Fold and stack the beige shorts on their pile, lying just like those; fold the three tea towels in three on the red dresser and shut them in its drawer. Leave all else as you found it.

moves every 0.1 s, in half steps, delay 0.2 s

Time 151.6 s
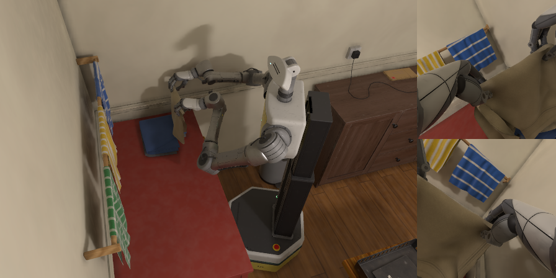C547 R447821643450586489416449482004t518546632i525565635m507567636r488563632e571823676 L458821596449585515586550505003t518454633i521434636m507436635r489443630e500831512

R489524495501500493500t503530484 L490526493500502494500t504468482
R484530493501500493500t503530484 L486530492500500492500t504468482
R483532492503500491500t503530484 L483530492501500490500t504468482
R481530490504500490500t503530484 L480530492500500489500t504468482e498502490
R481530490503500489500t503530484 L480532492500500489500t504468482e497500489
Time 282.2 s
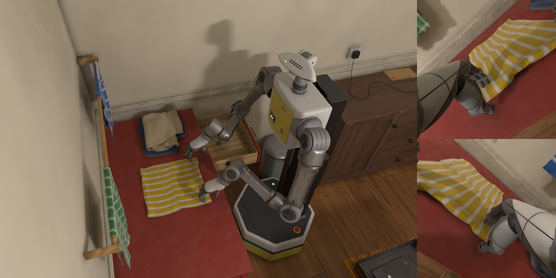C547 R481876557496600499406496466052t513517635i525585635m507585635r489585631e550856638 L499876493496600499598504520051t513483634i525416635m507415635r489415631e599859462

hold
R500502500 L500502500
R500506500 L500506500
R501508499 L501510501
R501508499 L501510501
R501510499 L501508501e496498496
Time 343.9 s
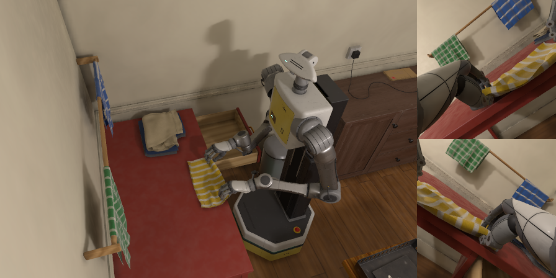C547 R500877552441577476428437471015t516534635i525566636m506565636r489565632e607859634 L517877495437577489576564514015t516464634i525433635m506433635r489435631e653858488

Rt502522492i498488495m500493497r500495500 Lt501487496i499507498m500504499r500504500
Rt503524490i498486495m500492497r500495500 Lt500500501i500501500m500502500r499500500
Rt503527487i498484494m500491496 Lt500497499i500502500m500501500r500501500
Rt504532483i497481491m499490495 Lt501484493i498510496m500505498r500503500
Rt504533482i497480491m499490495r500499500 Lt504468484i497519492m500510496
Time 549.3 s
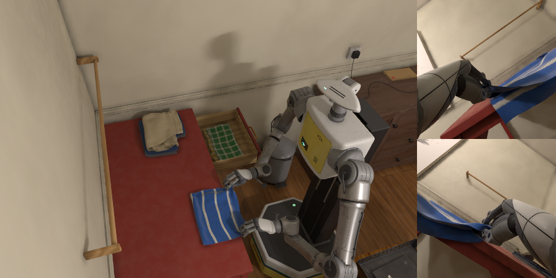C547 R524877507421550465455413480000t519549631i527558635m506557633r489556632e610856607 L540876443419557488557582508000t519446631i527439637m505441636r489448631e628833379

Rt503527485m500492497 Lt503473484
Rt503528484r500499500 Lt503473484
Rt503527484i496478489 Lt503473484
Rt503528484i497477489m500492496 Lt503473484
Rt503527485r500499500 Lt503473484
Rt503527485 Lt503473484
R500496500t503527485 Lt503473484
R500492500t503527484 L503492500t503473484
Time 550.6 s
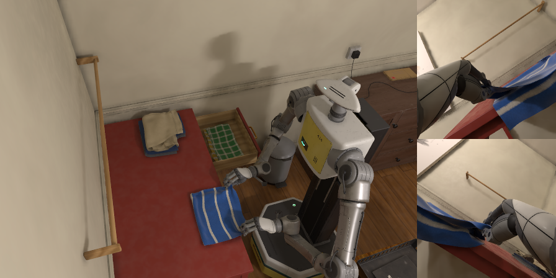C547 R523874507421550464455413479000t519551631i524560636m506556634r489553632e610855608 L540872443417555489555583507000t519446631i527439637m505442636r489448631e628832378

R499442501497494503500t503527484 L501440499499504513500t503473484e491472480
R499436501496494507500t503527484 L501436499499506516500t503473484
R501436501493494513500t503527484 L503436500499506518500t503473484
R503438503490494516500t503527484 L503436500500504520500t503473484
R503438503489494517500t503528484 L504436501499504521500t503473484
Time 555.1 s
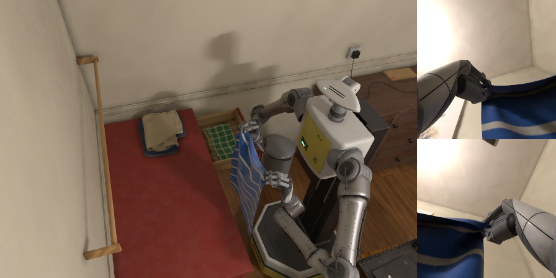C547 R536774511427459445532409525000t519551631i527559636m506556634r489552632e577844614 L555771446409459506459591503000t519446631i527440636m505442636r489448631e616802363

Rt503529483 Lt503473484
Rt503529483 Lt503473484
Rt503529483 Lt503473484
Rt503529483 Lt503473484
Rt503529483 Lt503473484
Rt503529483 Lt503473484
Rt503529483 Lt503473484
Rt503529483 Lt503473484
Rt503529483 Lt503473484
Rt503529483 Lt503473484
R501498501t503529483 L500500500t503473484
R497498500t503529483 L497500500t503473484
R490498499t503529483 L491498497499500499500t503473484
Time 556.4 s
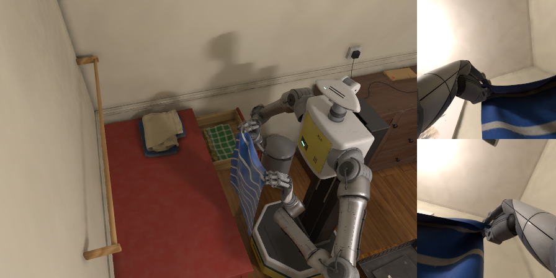C547 R536774511427459445532409525000t519551631i527559636m506556634r489552632e577844614 L555771446409459506459591503000t519446631i527440636m505442636r489448631e616802363

R483498498501500499500t503529483 L484498496500500497500t503473484
R477498498t503529483 L479498493t503473484
R470498496500502497500t503529483 L472498492500500497500t503473484
R462498494501502496500t503529483e484502485 L463498489t503473484e486482497
R459498491t503529483e481500485 L459498488500500497500t503473484
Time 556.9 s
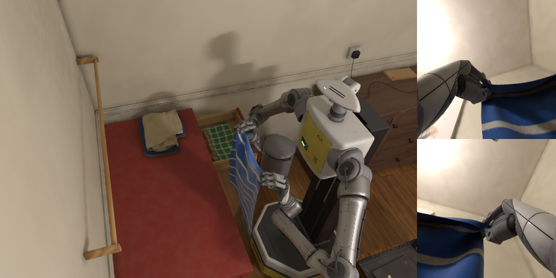C547 R531774510427460445532408524000t519551631i527559636m506556634r489552632e574843614 L550771445408460506460592503000t519446631i527440636m505442636r489448631e615801363

R456498491503502497500t503529483 L457498487500500494500t503473484
R456498491504502496500t503529483 L459498488500500494500t503473484
R457498490504502493500t503529483 L459500488498500493500t503473484
R459502488507502490500t503529483 L459504488498498487500t503473484
R459506488510502487500t503529483 L459506488500498483500t503473484
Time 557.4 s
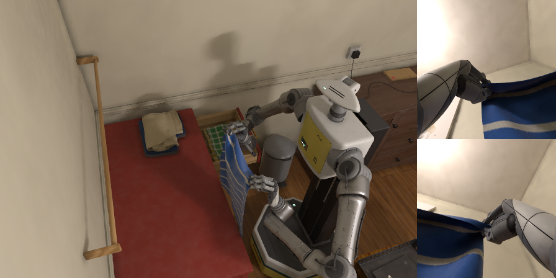C547 R519774508425464445529407521000t519551631i527559636m506556634r489552632e569842610 L538771441407464506464593502000t519446631i527440636m505442636r489448631e612797362

R459512491508502486500t503529483 L459510488500498483500t503473484
R459516491508502486500t503529483 L460516490500498483500t503473484e493490499
R462518491511502486500t503528484 L462518491498498482500t503473484e493488499
R464518491511502486500t503528484 L463520489498498482500t503473484e496490499
R467522491510502484500t503528484 L467522491500498483500t503473484
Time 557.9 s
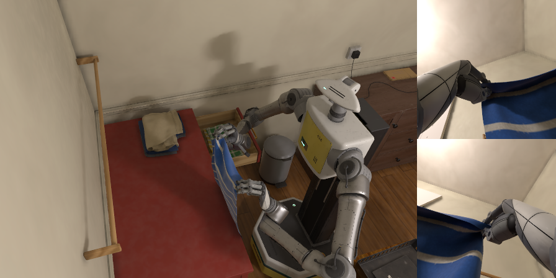C547 R506777504420478444518402513000t519551631i527559636m506556634r489552632e566842607 L526775438403478505478598501000t519446631i527440636m505442636r489448631e611794362

R470526491508504486500t503528484 L469526492500496483500t503473484
R472530492510504487500t503528484 L470530494500496483500t503473484
R470532494511504486500t503528484 L472532492500496483500t503473484
R472534492510504484500t503528484 L473532493498496482500t503473484
R473534491508504486500t503528484 L473532493498496482500t503473484
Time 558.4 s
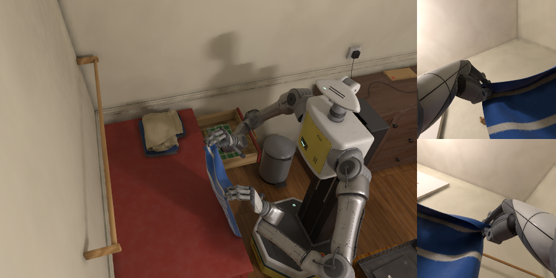C547 R497785501417494444505400503000t519551631i527560636m506556634r489552632e566844604 L516783435400494503494600501000t519446631i527440636m505442636r489448631e610794362

R472534492508504486500t503528484m500491496 L472534492500496483500t503473484e489498503
R472532492508504486500t503528484 L472534492500496483500t503473484
R470532494508504486500t503528484 L470532494500496483500t503473484
R472530492508504486500t503528484 L470530494500496483500t503473484
R470530491508504486500t503528484 L472530492501496484500t503473484
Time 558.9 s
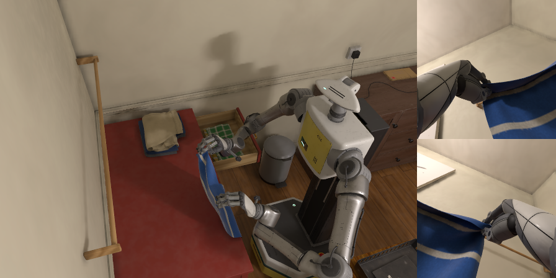C547 R488796499416510447491400495000t519552631i527560636m506556634r489552632e568847600 L507794432401510499510599500000t519446631i527440636m505442636r489448631e608794363

R470532491508504486500t503528484r500499500 L470530491501498484500t503473484
R472532492508504486500t503527484i493475488 L469530492501496484500t503473484
R470532494508504486500t503527484 L470530494500496483500t503473484e483502509
R469530492507504487500t503527484 L470530494500496483500t503473484e482498507
R469530492507504487500t503527484 L470530494501496484500t503473484e482498507
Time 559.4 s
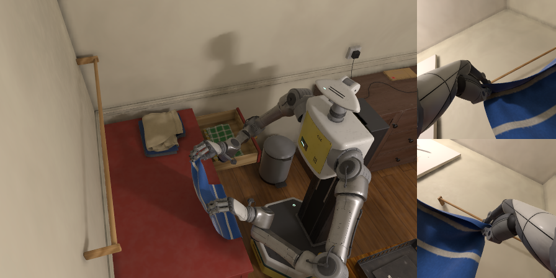C547 R480805496417525451478403488000t519552631i527560636m506556634r489552632e567849595 L498803430403524496524597501000t519446631i527439636m505442636r489449631e606796365

R469530492508504486500t503527484 L470532494501496484500t503474484
R469532492508504486500t503527484 L470530494500496483500t503474484
R472530492508504486500t503527484 L470530494500498483500t503474484
R472530492508504486500t503527484 L469530492501496484500t503474484
R470530491508504489500t503527484 L470530491501496484500t503474484
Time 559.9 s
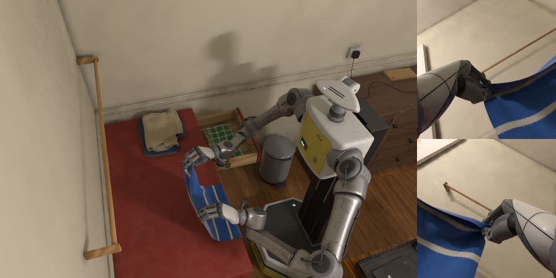C547 R470815493419539456466408482000t519553631i527560636m506556634r489552632e561847592 L490813428408539493539592503000t519446631i527439636m505442636r489448631e601797367

R469532492507504487500t503527484 L469530492501496484500t503474484
R470530491507504487500t503527484 L470530494501496487500t503474484e476500513
R470530491507504487500t503527484 L470530494501496487500t503474484
R469530492507504487500t503527484e473484485 L469530492501496484500t503474484
R469532492507504487500t503527484e473484485 L469530492501496484500t503474484
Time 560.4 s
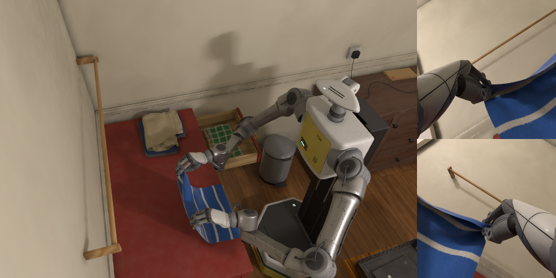C547 R462824491423551461454414477000t519553631i527560636m506556634r489552632e556844589 L481822425414551491550586505000t519446631i527439637m505442636r489449631e597798369

R469530492505504489500t503527484e474486481 L472532492501496487500t503474484
R473532491505504489500t503527484e477488478 L472532492501496487500t503474484
R474528492505504489500t503527484i493475488 L473528493501496487500t503474484
R476524493504504490500t503527484 L476522493501496490500t503474484
R480518495503504491500t503527484 L482518496500498492500t503474484
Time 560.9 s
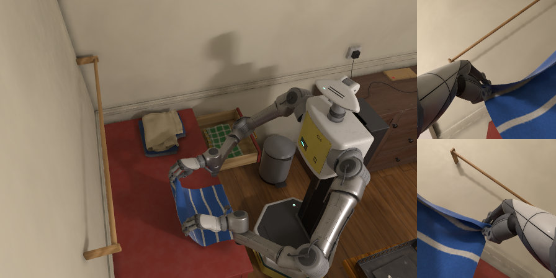C547 R453834488428561467444421475000t519553631i527561636m506556634r489552632e549840585 L472832422422562489561579508000t519446631i527439637m505442636r489448631e591798373

R487514496504502493500t503527484 L487514496501498493500t503474484
R493508499t503527484 L493510499501498496500t503474484
R497502500501502499500t503526484 L496504502500498497500t503474484
R500500500t503526484 L499500501t503474484
Rt503526484 Lt503474484
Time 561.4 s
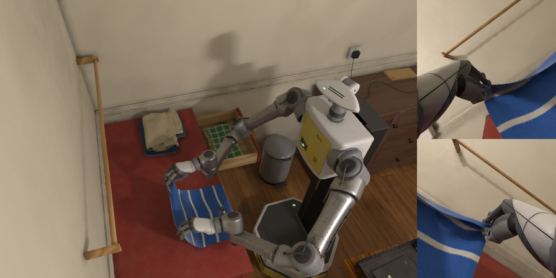C547 R449839487431566470439425474000t519553631i527561636m506556634r489552632e546839582 L468837421426566488566575511000t520445631i527439637m505442636r489448631e588799376

Rt503526485 Lt503474484
Rt503526485 Lt503474484
Rt503526485 Lt503474484
Rt503526484 Lt503474484
Rt503526484 Lt503474484
Rt503526484 Lt503474484
Rt503526485 Lt503474484
R499500501t503526485 L501498501t503474484
R496502502t503526485 L497502500t503474484
R490506499500500497500t503526484 L490506499500500497500t503474484
R482512496501502496500t503526484 L482512496500498497500t503474484
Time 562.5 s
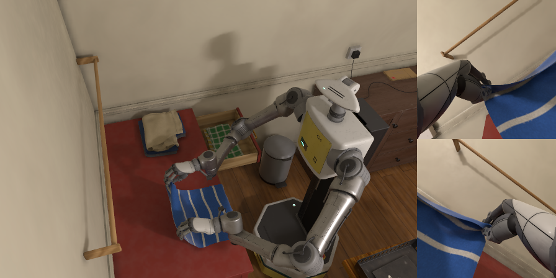C547 R448839487431567471439425474000t519553631i527561636m506556634r489552632e546839581 L467837421427567488566574511000t519446631i527439637m505442636r489449631e588799376

R476516493t503526484 L476516496500498497500t503474484e476502519
R473518493501502496500t503526485 L473520496501498496500t503474484
R473518493t503526485 L472518495501498496500t503474484
R474520495t503526485 L473518493500498497500t503474484
R476520496501500499500t503526485e487492476 L476518493t503474484
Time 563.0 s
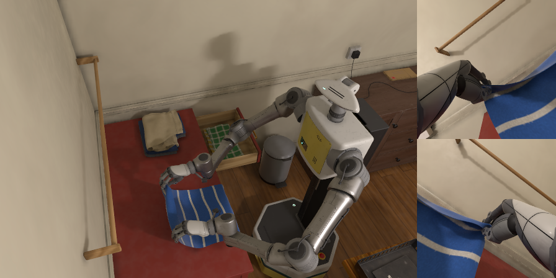C547 R442844485433569472436428474000t519553631i527561636m506556634r489552632e544838577 L461842420429569488568572512000t519446631i527439637m505442636r489448631e584800380

R477518495t503526485e487490476 L477518495500500497500t503474484
R482514496501500499500t503526484 L482516496t503474484
R489510497t503526484 L489510497t503474484
R496504499t503526485 L497504500t503474484
Rt503526485 Lt503474484
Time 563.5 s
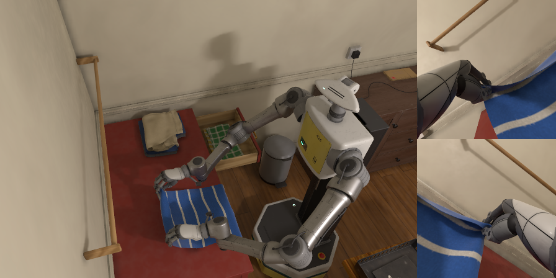C547 R435850484434570473435429473000t519553631i527561636m506556634r489552632e542837571 L454848418430571487570571512000t519446631i527439637m505442636r489448631e580803384

Rt503526485 Lt503474484
Rt503526485 Lt503474484
Rt503526485 Lt503474484
Rt503526485 Lt503474484
Rt503526485 Lt503474484
Rt503526485 Lt503474484
Rt503526484 L500496500t503474484
Rt503526484 Lt503474484
Rt503526485 Lt503474484
Rt503526485 L504498501t503474484
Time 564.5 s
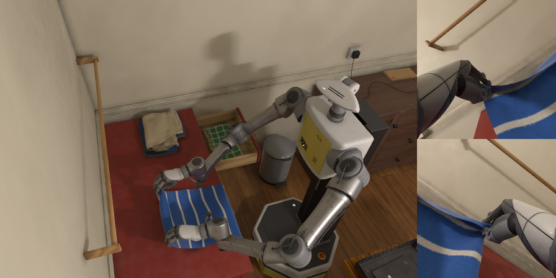C547 R435850484434570473435429473000t519553631i527561636m506556634r489552632e542837570 L454848418430571487570571512000t519446631i527439637m505442635r489448631e579804385

Rt503526485 Lt503474484
Rt503526485 Lt503474484
Rt503526485 Lt503474484
Rt503526485 Lt503474484
Rt503526485 Lt503474484
R499498501t503526485 L499496501t503474484
R496498502t503526485 L497496500t503474484
R494496500t503526484 L493498499t503474484
R490496499t503526484 L490498499t503474484
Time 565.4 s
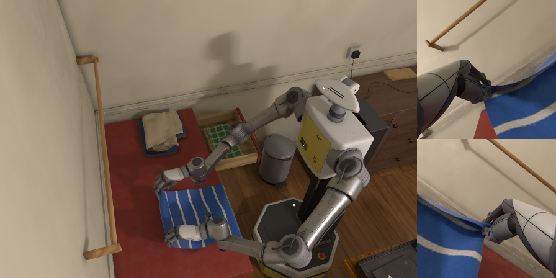C547 R435850484434570473435429473000t519553631i527561636m506556634r489552632e542837570 L454848418430571487570571512000t519446631i527439637m505442635r489449631e579804385

R487498499t503526485 L487496499t503474484
R489498500t503526485 L487496499t503474484
R492496500t503526485 L490498502t503474484
R494496500t503526485 L494498500t503474484
Rt503526485 Lt503474484
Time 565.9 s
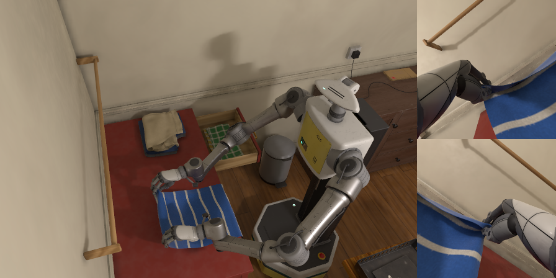C547 R432850483434571473435429473000t519553631i527561636m506556634r489552632e541836568 L450848417430571488570571512000t519446631i527439637m505442635r489448631e578804387

Rt503526485 L500496500t503474484
Rt503526485 L501496501t503474484
Rt503526485 Lt503474484
Rt503526485 Lt503474484
Rt503526484 Lt503474484
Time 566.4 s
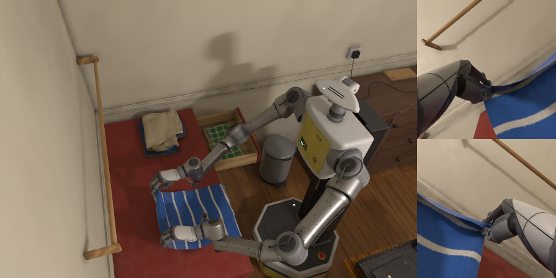C547 R430850483434570473435429473000t519553631i527561636m506556634r489552632e540835567 L449848417430571488570571512000t519446631i527439637m505442635r489448631e577804388

Rt503526484 Lt503474484
Rt503526485 Lt503474484
Rt503526485 Lt503474484
Rt503526485 Lt503474484
Rt503526485 Lt503474484
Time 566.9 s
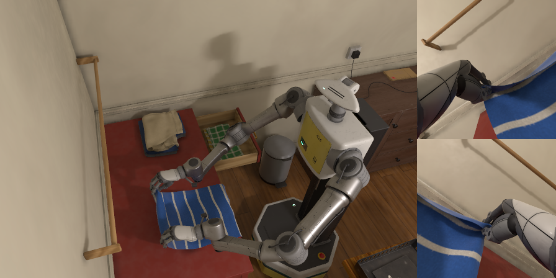C547 R430850483434570473435429473000t519553631i527561636m506556634r489552632e540835567 L449848417430571488570571512000t519446631i527439637m505442635r489448631e577804388

R501496501t503526485 Lt503474484
Rt503526485 Lt503474484
Rt503526485 Lt503474484
Rt503526485 Lt503474484
Rt503526485 Lt503474484
Rt503526485 Lt503474484
R501498501t503526485 L500498500t503474484
R499498501t503526484 L497498500t503474484
R496496502t503526484 L492496500t503474484e486496512
R494496500t503526485 L489496500t503474484
R493498502t503526485 L489496500t503474484
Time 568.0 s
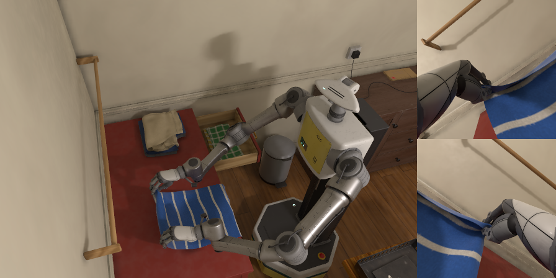C547 R430850483434570473435429473000t519553631i527561636m506556634r489552632e540835567 L449848417430571487570571512000t519446631i527439637m505442635r489448631e577804388

R494498500t503526485 L492498500t503474484
Rt503526485 L494496500t503474484
Rt503526485 Lt503474484
Rt503526485 Lt503474484
Rt503526485 L504498501t503474484
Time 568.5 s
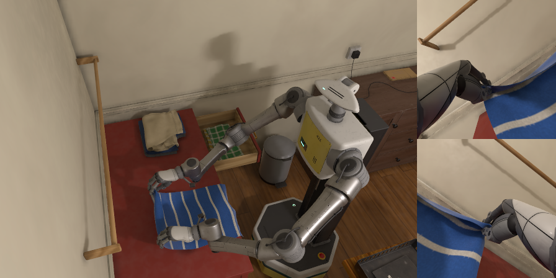C547 R428850483434570473435429473000t519553631i527561636m506556634r489552632e539834565 L445848416430571487570571512000t519446631i527439637m505442635r489448631e574804390

Rt503526485 Lt503474484
Rt503526485 Lt503474484
Rt503526484 Lt503474484
Rt503526484 Lt503474484
Rt503526485 Lt503474484
R504496504t503526485 L506498503t503474484
R509498505500500497500t503526485 L510498504501500499500t503474484
R513498507t503526485 L516496507500500497500t503474484
R516496510503502497500t503526485 L523496511498500496500t503474484
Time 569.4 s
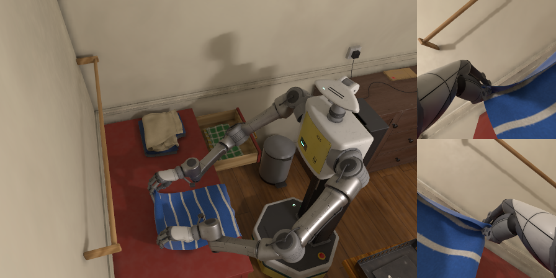C547 R428850483434570473435429473000t519553631i527561636m506556634r489552632e539835566 L446848416430571488570571512000t519446631i527439637m505442635r489448631e575804390

R523496514503502494500t503526485 L530500515500500494500t503474484
R527498515503500494500t503526485 L536502518501500493500t503474484e508492489
R533502515503500494500t503526485 L539504518501500493500t503474484e510492487
R534502516503500494500t503526485 L541504518t503474484e512498487
R534508513t503526485 L543510516t503474484e513506490
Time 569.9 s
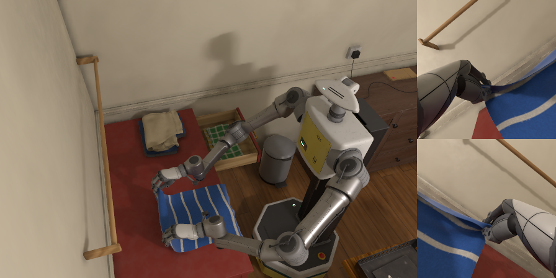C547 R433850485437574474432432472000t519553631i527561637m506556634r489552632e540835572 L452849419434574488573567513000t519446631i527439637m505442635r489449631e577802387

R534508513t503526485e513508521 L541510515t503474484
R534512513t503526485e516512518 L539516515t503474484
R534516513t503526485e519516515 L540518513t503474484
R533518512499500501500t503526485e521518512 L539522515t503474484
R533522512t503526485 L539524515t503474484
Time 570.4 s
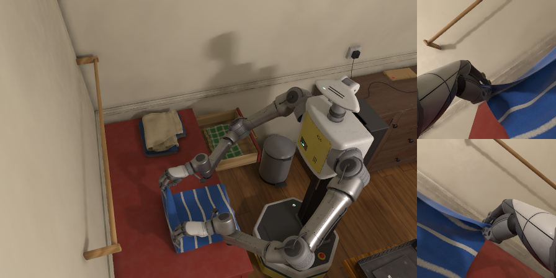C547 R442853489439575475430434472000t519553631i527561637m506556634r489552632e544837579 L463852423435575488574566513000t519446631i527439637m505442635r489448631e582803383

R534526511t503526485 L539528515t503474484
R534528511t503526485m499490495 L537530513t503474484
R533530512t503526485 L537534513t503474484
R531532511t503526485 L536534512t503474484e513522504
R531536511t503526485 L536538512t503474484e511522505
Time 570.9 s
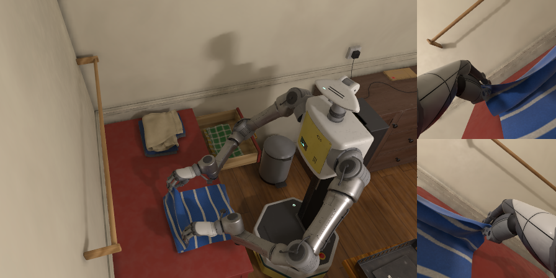C547 R451860492439575475431434472000t519554631i527561637m506556634r489552632e551842583 L473859427435575488574566513000t519446631i527439637m505442635r489449631e587808381

R531540511t503526485 L534540511t503474484e511526508
R530540509t503526485 L530540509t503474484e511528508
R526536508500500503500t503526485 L526536508t503474484e510524510
R521532507t503526485 L523532505t503474484e507520510
R517526505500500500500t503526484 L517526505500500503500t503474484e504516510
